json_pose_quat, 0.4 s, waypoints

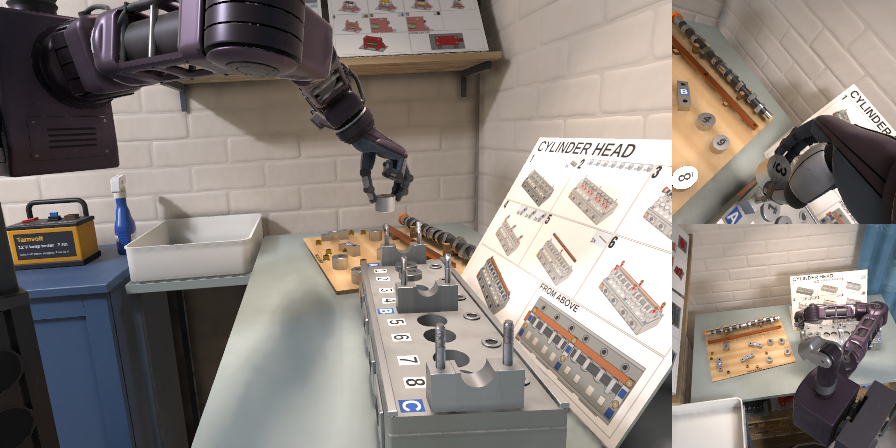R 407 -392 185, 1 0 -100, 87 -50 1, 28, tips 13 18 104, 20 58 105, 5 59 105, -9 35 47, -18 35 43. Base. Camera -203 -811 294, 74 64 -21, 65 -76 -5
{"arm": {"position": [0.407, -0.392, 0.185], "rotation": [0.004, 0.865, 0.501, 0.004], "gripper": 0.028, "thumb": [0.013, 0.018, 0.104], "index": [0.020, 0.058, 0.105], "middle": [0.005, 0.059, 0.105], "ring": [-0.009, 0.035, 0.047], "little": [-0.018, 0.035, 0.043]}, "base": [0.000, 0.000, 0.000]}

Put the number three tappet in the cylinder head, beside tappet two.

{"arm": {"position": [0.331, -0.481, 0.217], "rotation": [0.003, 0.865, 0.501, 0.001], "gripper": 0.014, "thumb": [0.014, 0.032, 0.101], "index": [0.019, 0.052, 0.104], "middle": [0.005, 0.053, 0.103]}}
